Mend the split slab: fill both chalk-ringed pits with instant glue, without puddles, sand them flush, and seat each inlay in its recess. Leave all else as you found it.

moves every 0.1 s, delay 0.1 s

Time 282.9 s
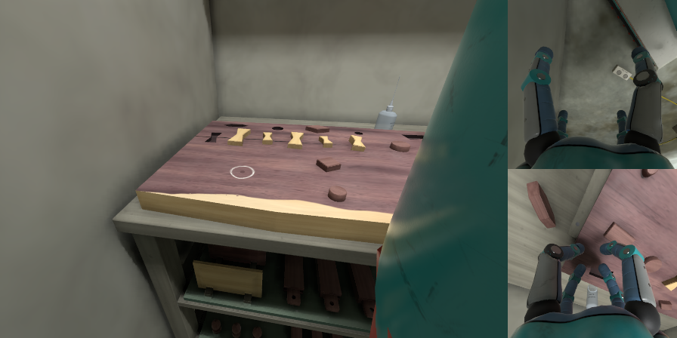C530 R617535359501600500409501542042t500471623i528500623m500527623r472500623e629495289 L449664148500600500561500579126t500573623i573500623m500427623r427500623e455542126 E448530

hold
hold
hold
hold
hold
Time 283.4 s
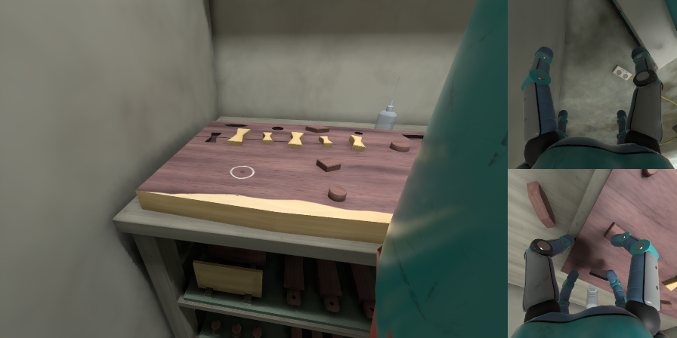C530 R617535359501600500409501542070t500458623i542500623m500542623r458500623e629495289 L449664148500600500561500579126t500573623i573500623m500427623r427500623e455542126 E448530

R513497493500497500500t500505500i495500500m500495500r505500500
R528495486500494500500
R539496481500491501500t500505500i495500500m500495500r505500500
R543500480500490501500t500506500i495500500m500494500r505500500
R534513483499492500500t500506500i495500500m500494500r505500500
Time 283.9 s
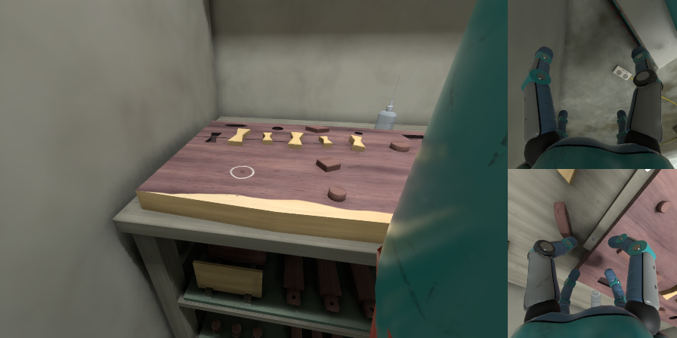C530 R630534353500600500405500532061t500463624i538500623m500537624r462500623e630492283 L449664148500600501561500579126t500573623i573500623m500427623r427500623e455542126 E448530

R521524489500495500500t500506500i495500500m500494500r505500500
R510528496500497500500t500506500i495500500m500494500r505500500
R503526499t500506500i494500500m500494500r505500500
R500515500t500506500i494500500m500494500r505500500
Rt500506500i494500500m500494500r505500500
